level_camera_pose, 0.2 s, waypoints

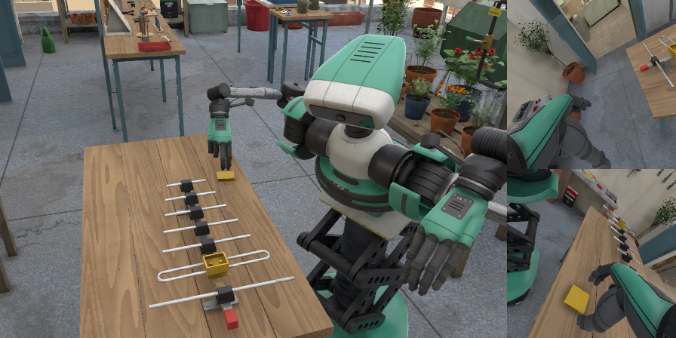R -74 694 1235, -1 100 0, 11 0 -99, 65, tips 15 7 124, 24 86 125, 6 87 125, -10 40 66, -21 39 60. L 305 494 545, 0 100 0, 75 0 66, 96, tips 15 12 123, 21 -106 124, 4 -106 125, -13 -107 122, -28 -104 102. Base. Camera 758, 1 51 86, 100 -3 0
R482673559499600500511500401065t500500500i500500500m500500500r500500500l500500500 L576624386500600500575500566096t500500500i500500500m500500500r500500500l500500500 B500500500

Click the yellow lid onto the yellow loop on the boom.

R482677558499600500511500401058t500505500i500495500m500496500
